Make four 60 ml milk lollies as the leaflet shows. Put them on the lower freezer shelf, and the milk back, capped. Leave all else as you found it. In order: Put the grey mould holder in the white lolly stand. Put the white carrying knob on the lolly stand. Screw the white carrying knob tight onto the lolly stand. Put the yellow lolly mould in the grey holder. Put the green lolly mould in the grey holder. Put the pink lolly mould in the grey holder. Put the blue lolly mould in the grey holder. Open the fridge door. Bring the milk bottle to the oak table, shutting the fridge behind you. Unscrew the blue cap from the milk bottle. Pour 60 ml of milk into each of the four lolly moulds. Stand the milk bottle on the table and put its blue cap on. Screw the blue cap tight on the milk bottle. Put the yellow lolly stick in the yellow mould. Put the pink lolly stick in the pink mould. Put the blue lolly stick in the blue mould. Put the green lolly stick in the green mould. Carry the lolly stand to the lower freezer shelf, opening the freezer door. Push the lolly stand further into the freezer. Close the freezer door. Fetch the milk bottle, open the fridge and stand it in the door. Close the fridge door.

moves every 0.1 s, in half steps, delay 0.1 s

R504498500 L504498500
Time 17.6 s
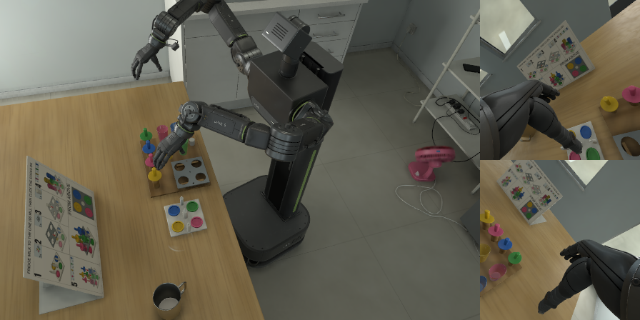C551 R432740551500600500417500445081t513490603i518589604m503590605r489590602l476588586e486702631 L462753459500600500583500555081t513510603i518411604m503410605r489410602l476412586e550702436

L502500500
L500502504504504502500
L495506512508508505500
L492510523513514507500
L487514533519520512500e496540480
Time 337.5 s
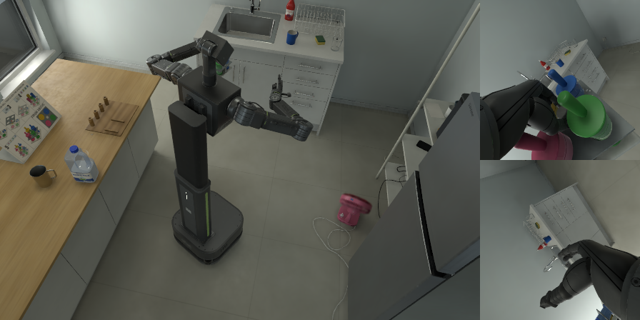C550 R581809664504448585523583550075t512495604i520583605m505583605r492534555l482533550e597798547 L491812714510598514438518423010t513477604i513445605m505462553r491464547l482465543e402793670

L574404441499524498500e564468550
L574404441501524497500e572466549
L574406441501524497500e569460546
L572408441501524497500e567446542
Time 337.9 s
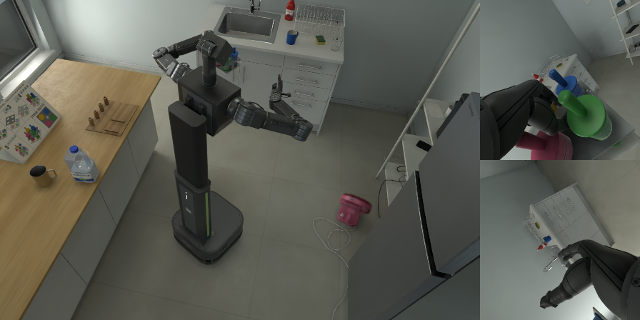C550 R581809664504448585523583550075t512495604i520583605m505583605r492534555l482533550e597798547 L504796704513598512428518433010t513477604i513445605m505462553r491464547l482465543e413787679

L562418448501522497500e557438534
L552428455501518497500e546440525
L537446466499512498500e534458518
L524462476499508498500e525470511
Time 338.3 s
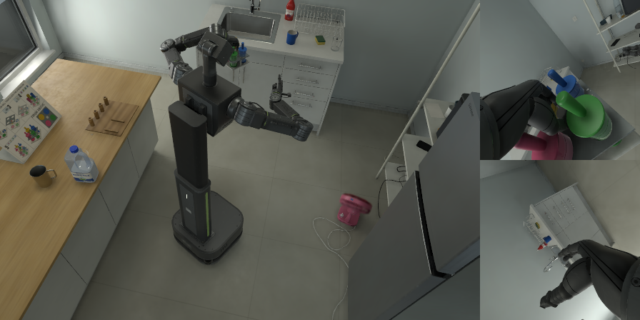C550 R581809664504448585523583550075t512495604i520583605m505583605r492534555l482533550e597798547 L514785696514598511421518441010t513477604i513445605m505462553r491464547l482465543e420779683

L511478486
hold
hold
hold
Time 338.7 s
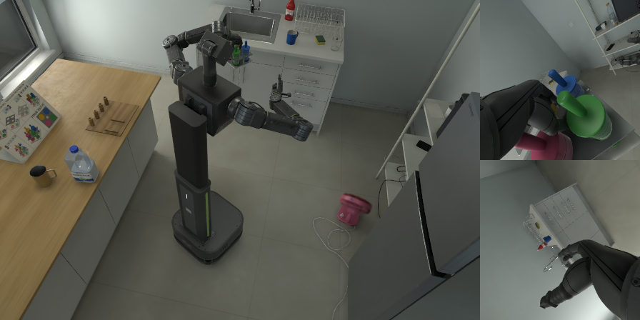C550 R581809664504448585523583550075t512495604i520583605m505583605r492534555l482533550e597798547 L517781694515598511419518444010t513477604i513445605m505462553r491464547l482465543e423775684

hold
hold
R498498495 L499494494
R499496492 L500492491
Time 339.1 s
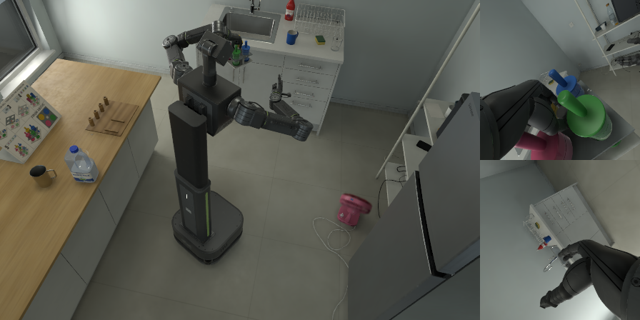C550 R581809664504448585523583550075t512495604i520583605m505583605r492534555l482533550e597798547 L517781694515598510419519444010t513477604i513445605m505462553r491464547l482465543e423775684

hold
hold
hold
hold
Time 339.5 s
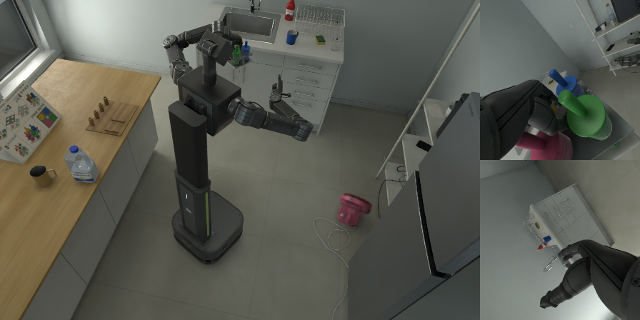C550 R581809663504448585523583550075t512495604i520583605m505583605r492534555l482533550e597798546 L517780693515598511419519444010t513477604i513445605m505462553r491464547l482465543e424775685

hold
Lt500488497i502511497 B500500499
B501499497
B503499495
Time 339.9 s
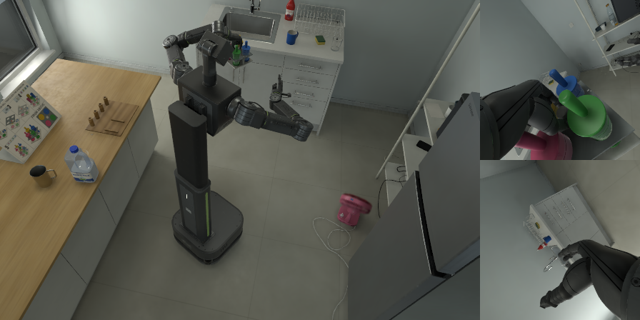C550 R581809663504448585523583550075t512495604i520583605m505583605r492534555l482533550e597798546 L517780693515598510419519444010t513477604i513445605m505462553r491464547l482465543e424775685

B505499492
L501496497 B506498490
B507497488
B508497486
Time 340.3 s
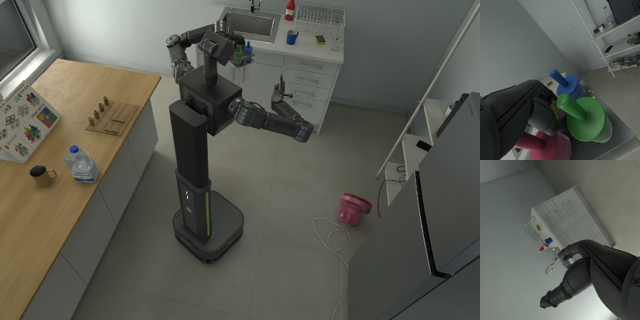C550 R586809661506448585524583550075t512495604i520583605m505583605r492534555l482533550e599798544 L523780693516598510418519446011t512477604i514446605m505462553r491464547l482465543e430775687

B509497485
B509497484
B509497484
B509497484
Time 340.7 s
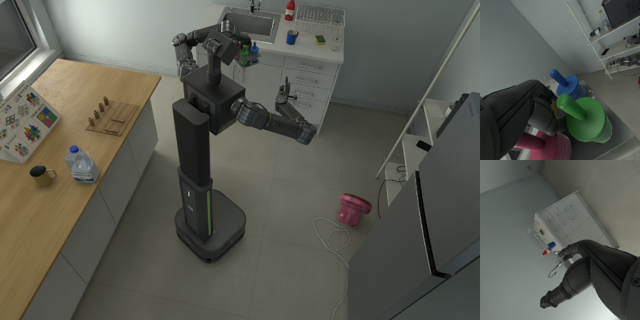C550 R593809658509448585526583549075t512495604i520583605m505583605r492534555l482533550e601798541 L531780693516598509416519450011t512477604i514446605m505462553r491464547l482465543e437775691

B509497484
B508497485
Lt502487497i501510497 B507497486
B507497488
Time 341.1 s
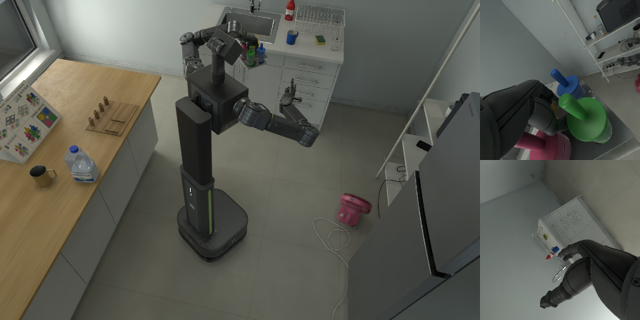C550 R601809654514448584528583547075t512495604i520583605m505583605r492534555l482533550e603798537 L541780692516598509413519454011t512477604i514446605m505462553r491464547l482465543e447775694

B506498490
B504499492
B503499495
hold
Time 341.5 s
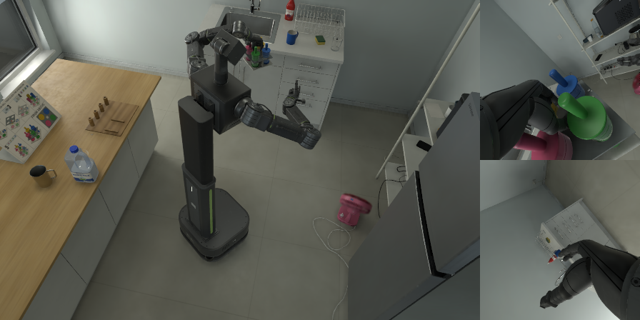C550 R606809651516448584530583546075t512495604i520583605m505583605r492534555l482533550e604798534 L548780691517598508412519457010t513477605i513445605m505462553r491464547l482465543e454775696

B501500499
B501499497
B503499494
B505499491
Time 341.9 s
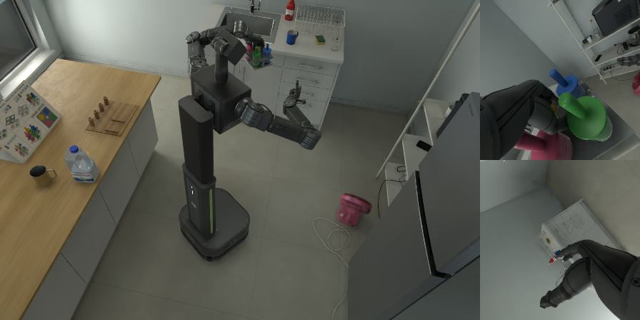C550 R607809651517448584530583546075t512495604i520583605m505583605r492534555l482533550e605798533 L549780691517598508412519457011t513477605i513445605m505462553r491464547l482465543e455775697

B506498489
B507497488
B508497486
B509497484
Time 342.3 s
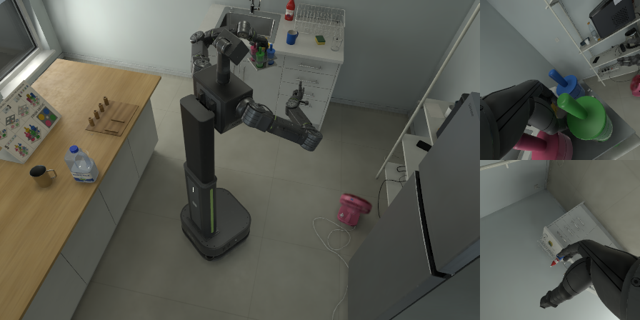C550 R612809648520448583532583545075t512495604i520583605m505583605r492534555l482533550e606798530 L555781690517598507410519460011t513477605i513445605m505462553r491464547l482465543e462775699

B509497484
B509497484
B509496484
B509496484
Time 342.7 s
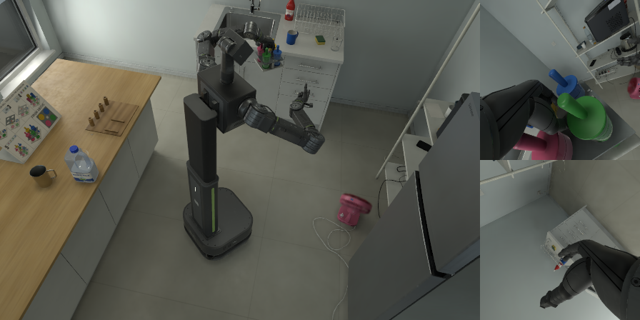C550 R620809643524448582534583544075t512495604i520583605m505583605r492534555l482533550e608798526 L565780688517598507408519465011t513477605i513446605m505462553r491464547l482465543e472775701

B508497486
B507498487
B506498489
B505498492
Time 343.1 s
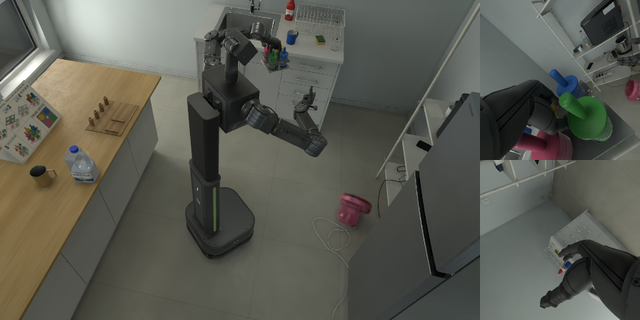C550 R628809638528448581536583542075t512495604i520583605m505583605r492534555l482533550e610798521 L575780685518598506407519469010t513477605i513445605m505462553r491464547l482465543e483775703

B503499494
hold
B501500498
Lt503487496 B502499498
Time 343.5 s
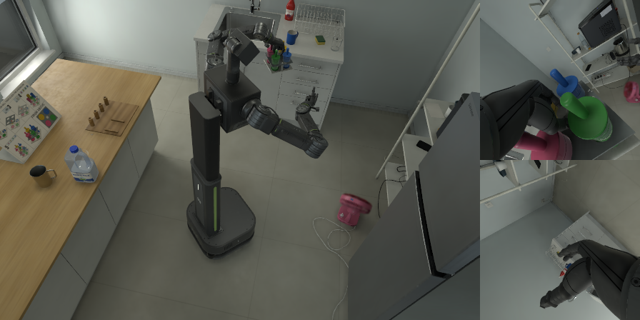C550 R630809636529448580536583541075t512495604i520583605m505583605r492534555l482533550e610798520 L578780684518598505406519471010t513477605i513445605m505462553r491464547l482465543e486775703

B503499495
B504499493
B505498490
Lt500487496 B507497488
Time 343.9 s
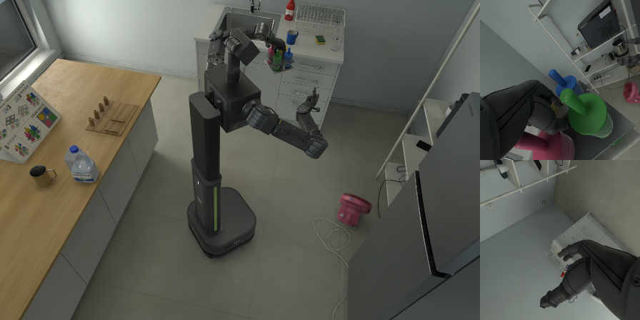C550 R632809634530448580537583541075t512495604i520583605m505583605r492534555l482533550e611798518 L581780683518598505406519472010t515477605i513445605m505462553r491464547l482465543e491775704

B508497486
B508497485
B509497484
B509497484
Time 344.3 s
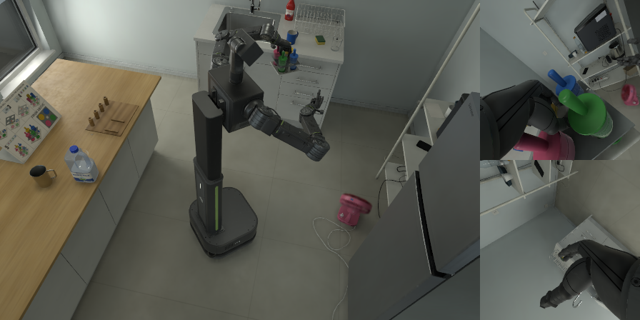C550 R638809630533448579539583539075t512495604i520583605m505583605r492534555l482533550e612798515 L588780680518598504405519476010t514477605i513445605m505462553r491464547l482465543e498775705

B509497484
B509497484
B508497485
B507497487
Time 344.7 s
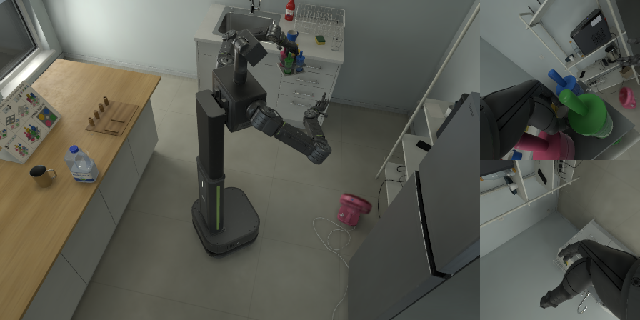C550 R645809623537448577541583537075t512495604i520583605m505583605r492534555l482533550e613798509 L599780676518598503404519481010t514477605i513445605m505462553r491464547l482465543e511775706

Lt499488496 B507498489
B505498491
B504498493
B502499496
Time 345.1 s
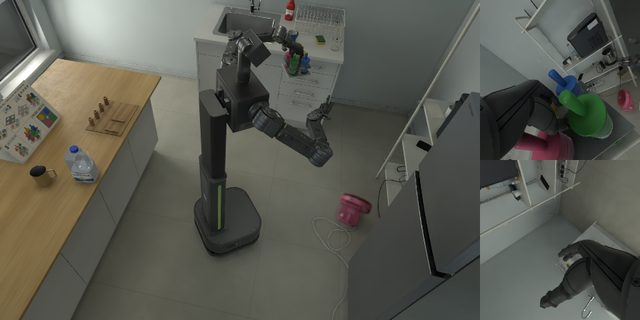C550 R649809619540448575542583536075t512495604i520583605m505583605r492534555l482533550e614798507 L604780674518598503403519484010t513477604i513445605m505462553r491464547l482465543e516775706

hold
B501500498
B503499496
B504499493
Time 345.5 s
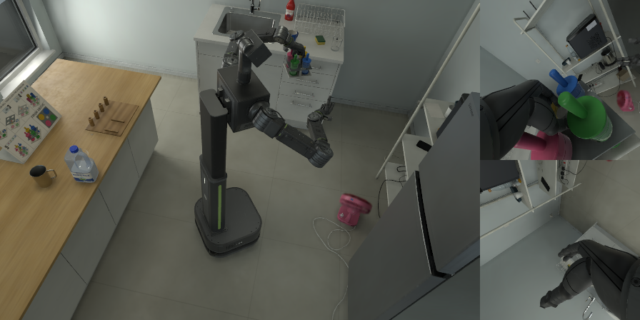C550 R650809618540448575542583535075t512495604i520583605m505583605r492534555l482533550e614798506 L606780673518598503403519485011t512477604i513445605m505462553r491464547l482465543e518775706

B505498491
B506498488
B507497487
B508497485
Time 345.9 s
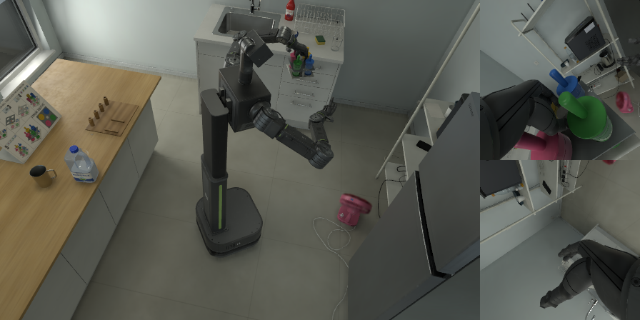C550 R654809613543448574543583534075t512495604i520583605m505583605r492534555l482533550e614798502 L612781670518598502402519488011t512477604i513445605m505462553r491464547l482465543e526775706

B509497484
B509497484
Lt502487497 B509497484
B509497484
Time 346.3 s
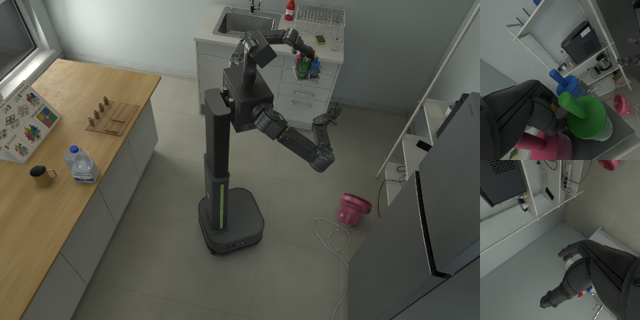C550 R660809607546448572545583532075t512495604i520583605m505583605r492534555l482533550e615798497 L620780665519598501402519493011t512477604i513445605m505462553r491464547l482465543e537775705

B509497485
B508497486
B507497488
B505498490
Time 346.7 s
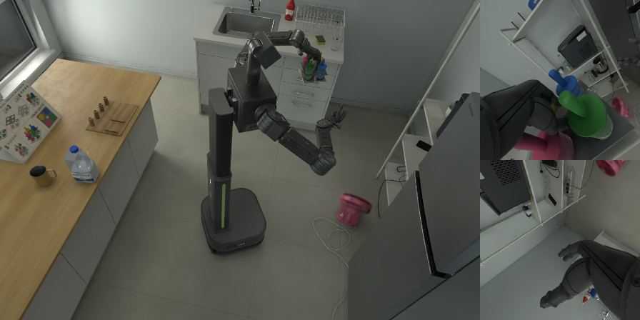C550 R665809601549448570546583530075t512495604i520583605m505583605r492534555l482533550e615798494 L628780661519598500402519497010t513477605i513445605m505462553r491464547l482465543e544775704

B504499493
B503499495
hold
B501500498
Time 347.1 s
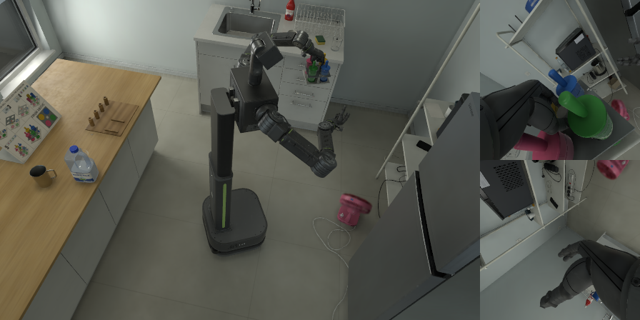C550 R667809597551448568547583529075t512495604i520583605m505583605r492534555l482533550e615798491 L631780658519598500402519499010t513477605i513445605m505462553r491464547l482465543e549775703

B502500497
B503499494
B505498492
B506498489
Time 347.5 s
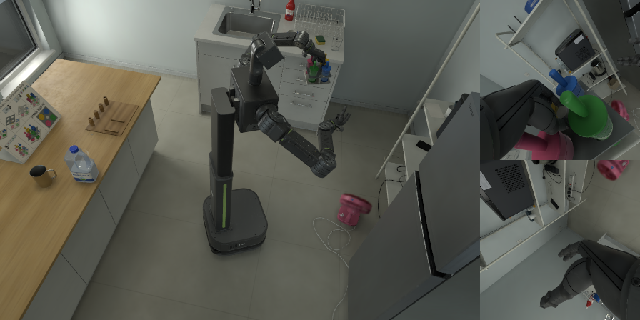C550 R668809596552448568547583528075t512495604i520583605m505583605r492534555l482533550e615798491 L633780657519598500402519500010t513477605i513445605m505462553r491464547l482465543e552775703

B507497487
B508497486
B509497485
B509497484
